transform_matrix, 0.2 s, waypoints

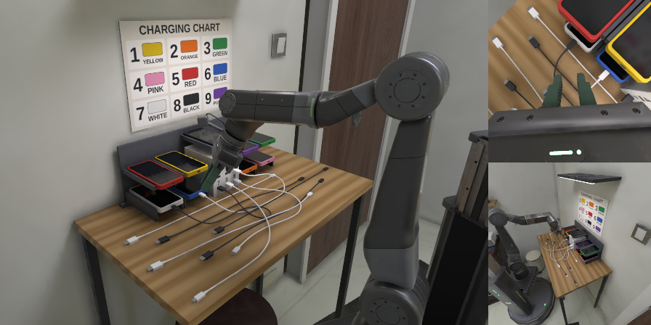R 362 -379 959, 48 -11 -87, -22 -98 0, 23. Camera 550 414 1384, -31 -86 -41, -94 34 2
matrix: 0.848 -0.217 0.483 0.362 -0.189 -0.976 -0.106 -0.379 0.494 -0.002 -0.869 0.959; gripper: 0.023

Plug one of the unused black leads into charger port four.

matrix: 0.863 -0.062 0.501 0.392 -0.054 -0.998 -0.030 -0.363 0.502 -0.001 -0.865 0.954
